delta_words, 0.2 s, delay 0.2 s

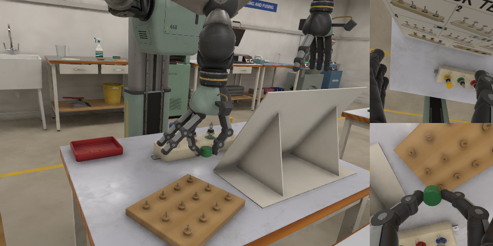R 68 232 550, 1 100 -1, -95 1 -30, 22, tips 0 -20 146, 23 104 128, 0 20 147, -23 104 128. L 379 45 799, 0 100 0, -76 0 -65, 126, tips 0 76 145, 23 -74 147, 0 -74 147, -23 -74 147. Base. Camera 357, 2 30 95, 100 -7 0

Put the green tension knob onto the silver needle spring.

R up 24 away 57 ccw 18 close 15t500508497i500500500m500486495r500500500 L right 0 tipaway 0 B500500500
